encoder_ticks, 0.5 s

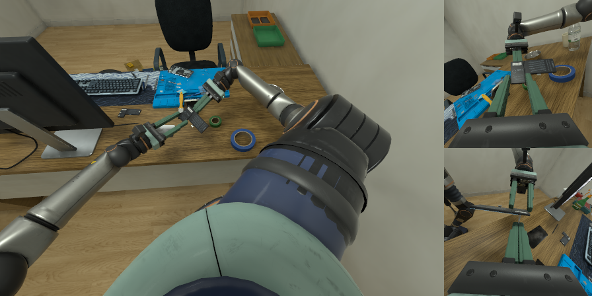R joints 14 46 0 81 110 -90 79, 438 -288 158, 17 89 -43, 95 -3 31, 0. L joints 65 5 -96 67 -4 25 -128, 438 -231 175, -2 -99 -14, -96 6 -27, 33. Torso joints 344. Camera 84 -51 598, 33 -38 -86, -76 -65 0
2211,2576,2045,2972,3296,1029,2947,0,2790,2101,953,2810,2005,2335,593,33,344

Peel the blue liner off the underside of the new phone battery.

2082,2587,2104,3039,3312,1048,2913,0,2841,2064,937,2698,2042,2415,613,0,345
